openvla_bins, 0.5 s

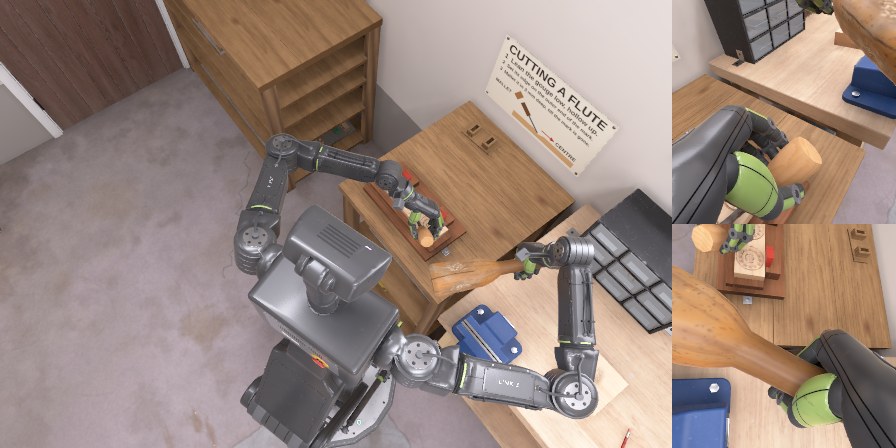R 475 134 1260, -7 74 67, -10 -67 73, 0, tips 14 48 120, 21 45 123, 5 43 122, -13 47 122, -27 47 108. L 256 32 1402, 6 81 59, -100 3 5, 32, tips 16 -23 124, 21 -71 125, 3 -69 125, -13 -64 121, -28 -67 109. Base. Camera 2278, -2 -42 -91

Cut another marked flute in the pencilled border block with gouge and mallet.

128 128 128 128 128 128 0 128 128 128 128 128 128 128 128 128 128 128 128 128 128 128 128 129 130 128 128 128 45 127 128 129 128 128 128 128 128 128 128 128 128 128 128 128 128 128 128
